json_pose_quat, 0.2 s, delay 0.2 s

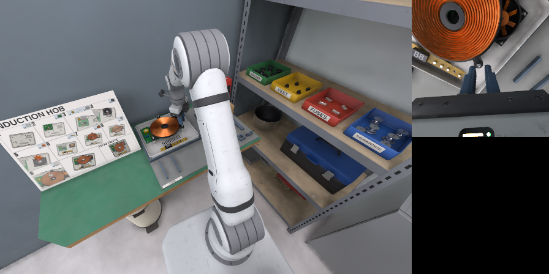R 607 -21 86, 0 -2 -100, 74 -68 1, 15. Base. Camera -4 118 648, 60 -27 -75, -41 -91 0
{"arm": {"position": [0.607, -0.021, 0.086], "rotation": [0.008, 0.916, 0.402, -0.002], "gripper": 0.015}, "base": [0.000, 0.000, 0.000]}

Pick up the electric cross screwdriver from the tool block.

{"arm": {"position": [0.619, -0.082, 0.148], "rotation": [0.005, 0.954, 0.301, -0.001], "gripper": 0.060}}
